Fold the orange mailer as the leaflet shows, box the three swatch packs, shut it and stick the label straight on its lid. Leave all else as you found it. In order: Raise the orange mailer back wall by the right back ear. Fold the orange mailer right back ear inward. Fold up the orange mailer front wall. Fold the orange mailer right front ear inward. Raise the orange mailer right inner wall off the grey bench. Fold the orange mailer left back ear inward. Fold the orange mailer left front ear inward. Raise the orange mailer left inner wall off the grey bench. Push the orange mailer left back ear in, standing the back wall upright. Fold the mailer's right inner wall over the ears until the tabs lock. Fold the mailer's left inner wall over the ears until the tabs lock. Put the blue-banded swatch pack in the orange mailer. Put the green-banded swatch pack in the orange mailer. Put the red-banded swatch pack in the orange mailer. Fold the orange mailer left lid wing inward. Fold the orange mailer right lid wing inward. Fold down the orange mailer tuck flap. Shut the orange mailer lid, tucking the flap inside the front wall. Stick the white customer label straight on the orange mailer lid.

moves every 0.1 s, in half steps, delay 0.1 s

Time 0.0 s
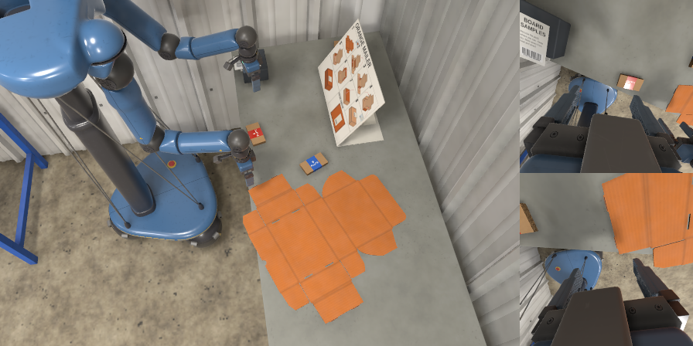C562 R454885455500600500536500407094e376838468 L463853540500600500536500407094e389818557

hold
R500504500 L500506500
R500518500e500518500 L500518500e500518500
R500530500e500534500 L498530501e500534500
R500532500e500538500 L500532500e500538500
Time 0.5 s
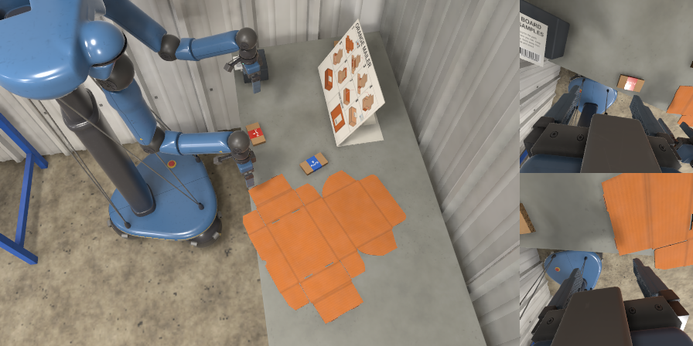C562 R454887455500600500536500407094e376839468 L463855540500600500536500407094e389820557

R500522500e500524500 L502520499e502524499
L500508500
hold
hold
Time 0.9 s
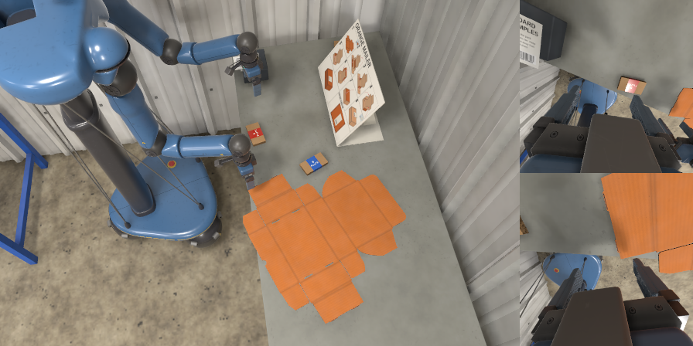C562 R454892455500600500536500407094e376845468 L463860540500600500536500407094e389825557

hold
hold
R513500519500506500497 L502516499501502497500
R529500540503510501500 L504536498502506495500
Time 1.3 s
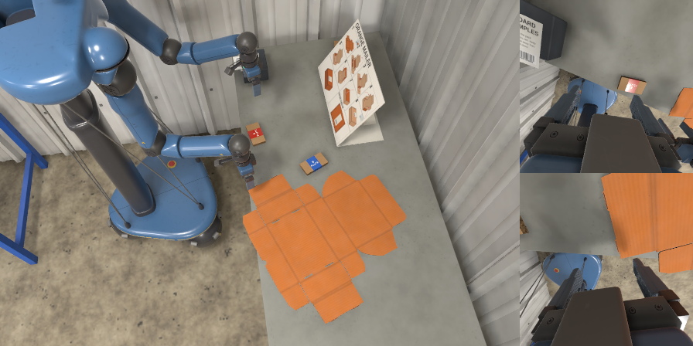C562 R454892455500600500536500407094e376845468 L463860540500600500536500407094e389825557

R542500560503516501500 L504556500503508492500
R553500575505522502485 L507572501505510491500
R558500586505524502500 L509584500504512489500
R560498587505524502494 L510586498504514489500
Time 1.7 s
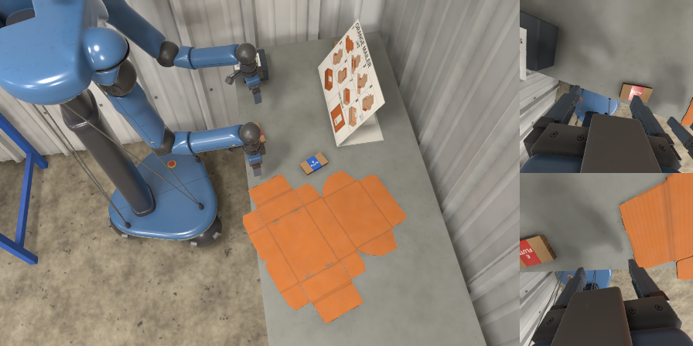C562 R464892470499600502522503402078e384844469 L465874540506600503529501404094e385828557

R557498584504524500500 L506580499504512489500
R552498578506522499500 L506568499504510489500
R538500557504516500500 L504550498503508492500
R526498534503510501500 L502532499502506495500
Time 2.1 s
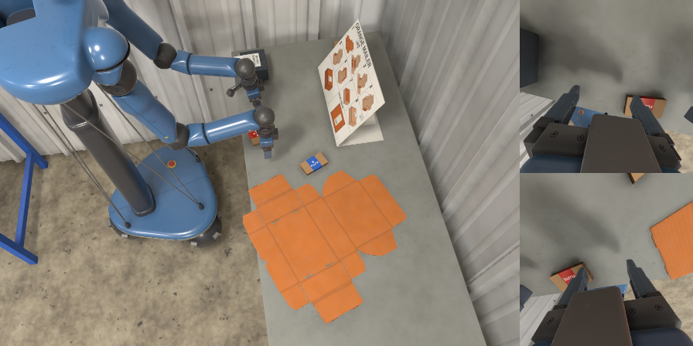C562 R476892488499600506505506400072e397841472 L466891539513599505521502402094e381830557

R512498517 L502514499
R502498505502502499497
R498500501502500499497
R499500498
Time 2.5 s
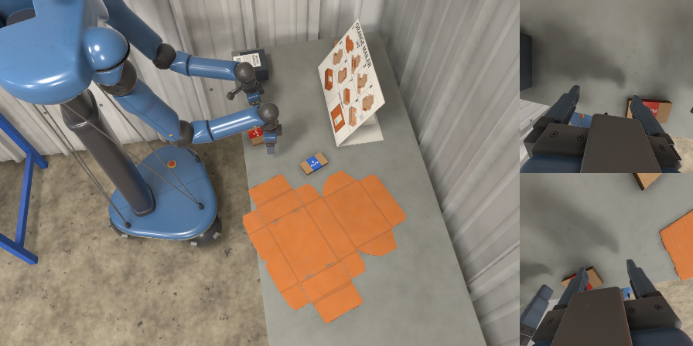C562 R478892491498600507502507400072e401840474 L467894539515599505519502402094e381831557

hold
R500500500500500500497
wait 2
B500499500
B500496501
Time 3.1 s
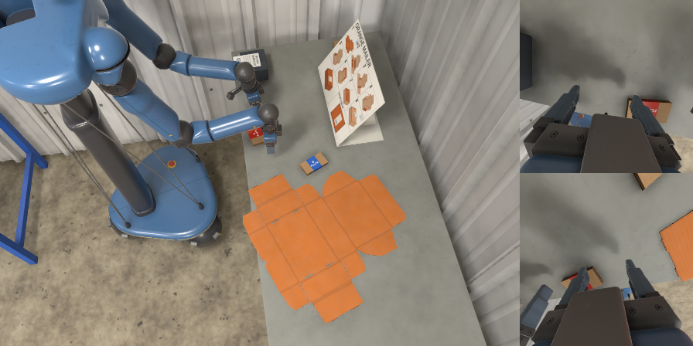C562 R478892491498600507502507400069e401840474 L467894539515599505519502402094e381831557

B499492502
B499488503
B499484503
B498480504
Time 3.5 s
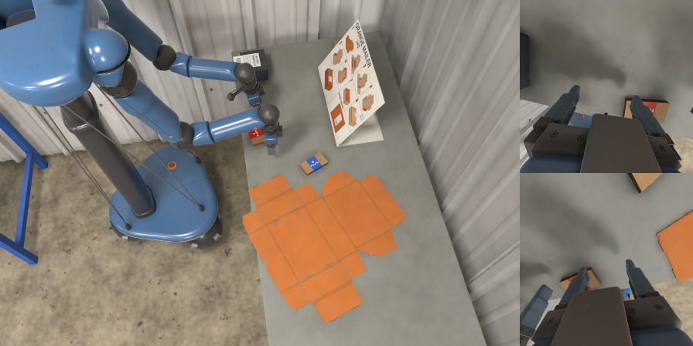C562 R479892489498600507502507400069e402840471 L467894537515599505520502402094e381831554

B498476505
B498472506
B497468506
B497465507
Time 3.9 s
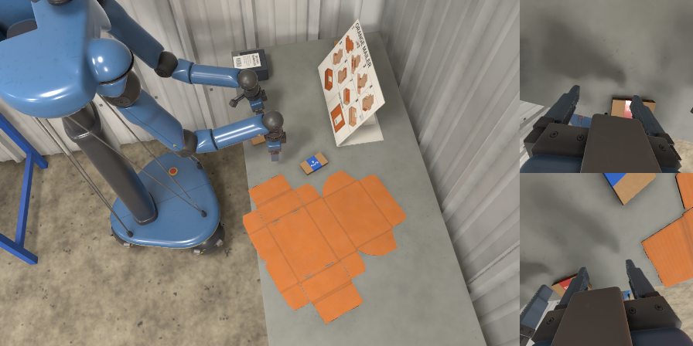C562 R483892481498600507504507400069e405840462 L470894529515599506521502402094e384831545

B497462508
B497459509
B496456509
B497454510
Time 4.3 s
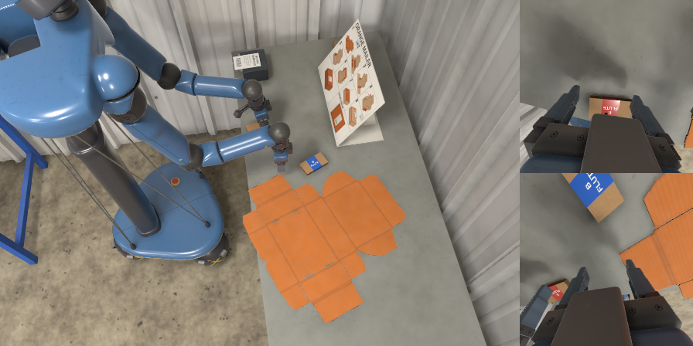C562 R487892470498600507506507400069e411840448 L474894518515599506523502403094e388831530

B497452510
B496449511
B495447511
B496446511
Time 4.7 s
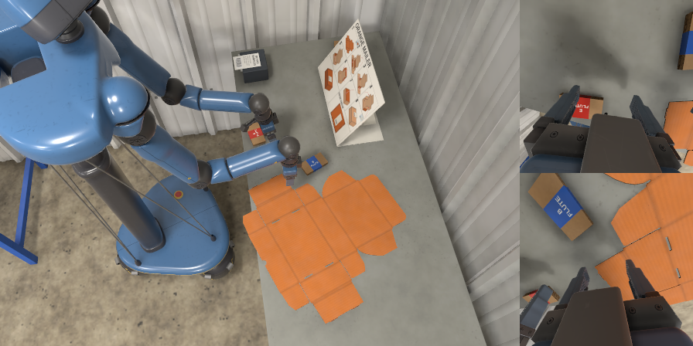C562 R496892453498600507509507401069e420840430 L480894500514599506527502404094e393831511

B496445511
B496443512
B496442513
B496442512
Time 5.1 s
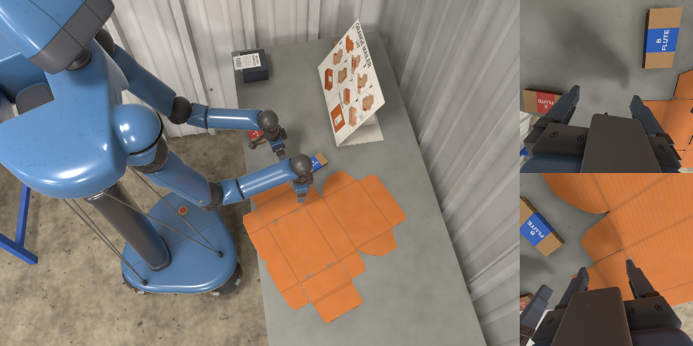C562 R504892437498600507512507401069e430840409 L487894484514599507530502405094e401831490

B495442512
B495442512
B496442512
B496443512
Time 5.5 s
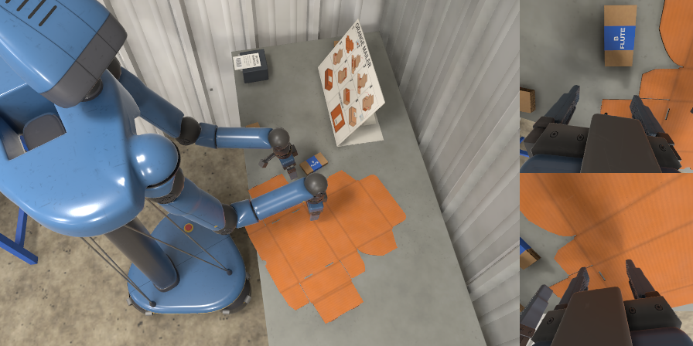C562 R515892417497600507517507402069e441840388 L497894463514599508534502406094e409831467

B496444512
R500500500 B496445512
B496447511
B496449510
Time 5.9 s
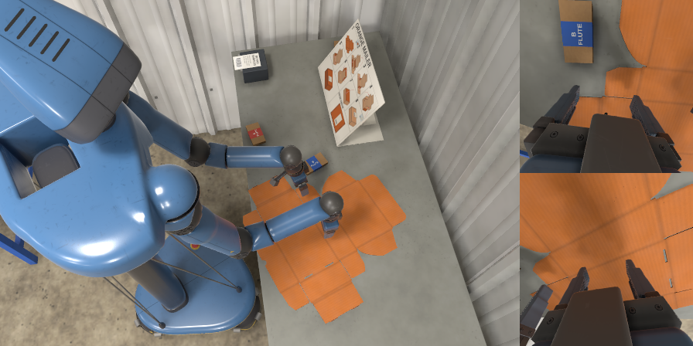C562 R525892401497600507520507402069e453840368 L505894447514599508537502407094e418831446

B496451510
B496453510
B496456510
B497459509
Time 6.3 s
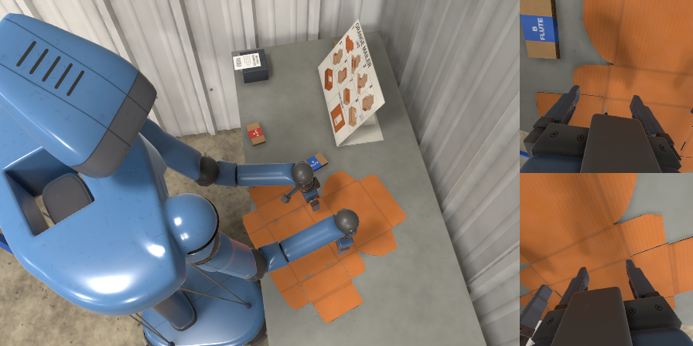C562 R536892384497600507523507403069e464840351 L514894429513599509540502408094e427831428

B497462508
B497465507
B497468506
B498472506
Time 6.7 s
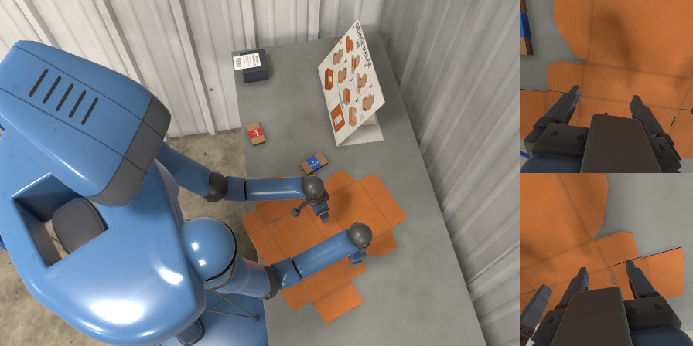C562 R544893373497600507526507404069e473840337 L521894417513599509543503410094e434831414

B498476505
B498479505
B499483504
B499487503
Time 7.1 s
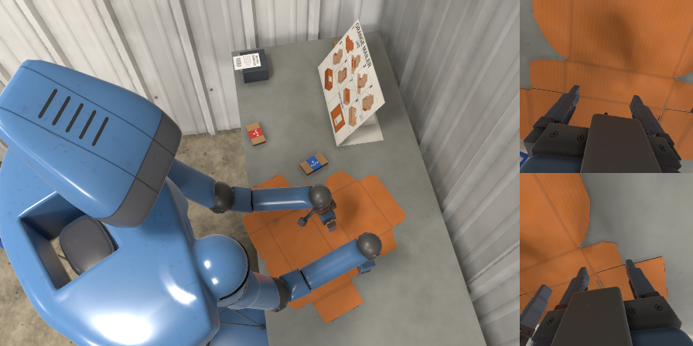C562 R550893365497600507527507404069e479840329 L526894409513599509544503410094e439831405

B499492501
B499496501
hold
hold
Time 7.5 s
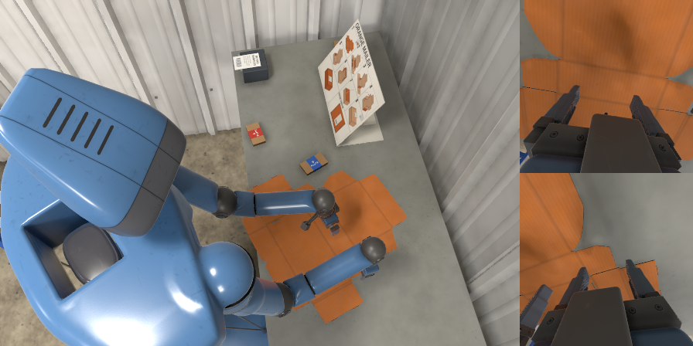C562 R552893363496600507528507404069e481840326 L528894406513599509545503410094e440831401

hold
hold
hold
R501516506 L500514504
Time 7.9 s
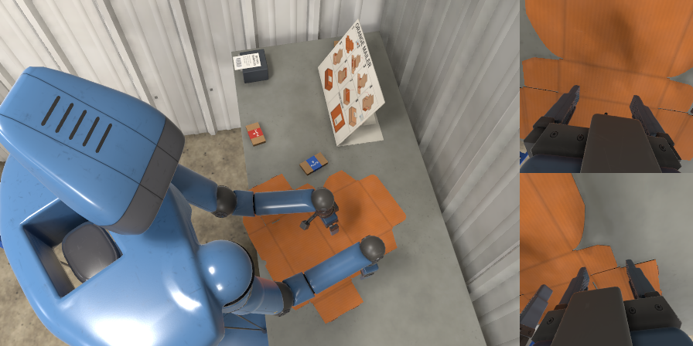C562 R551892363497600506528507404069e481840326 L527894407513599509545502411094e440831401

R502532514500498500500 L499530512500498500500
R501534517 L498540514
R500528515500498500500 L499542513500498500500
R501516506 L499536507
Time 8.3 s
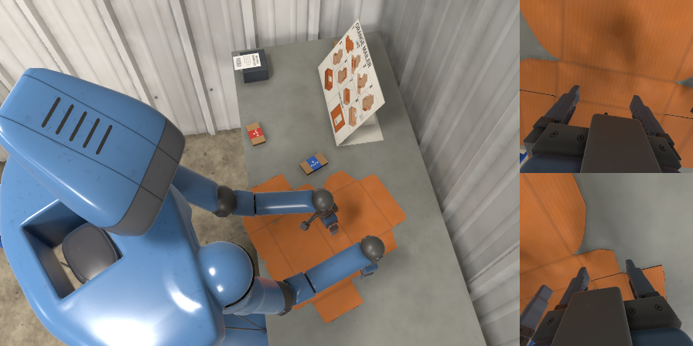C562 R552898365496600506529507405069e482840327 L527899409513599509545502411094e441830402

L496526502
L495520498
L495522498
R501500502 L495522498
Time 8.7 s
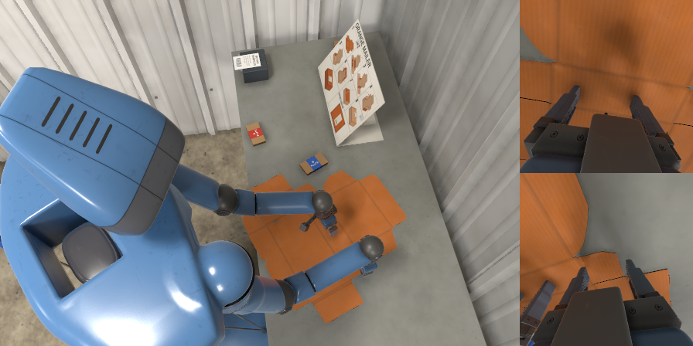C562 R552900366496600506529507405069e482840327 L527904410513599509546502411093e442830403

hold
hold
hold
hold
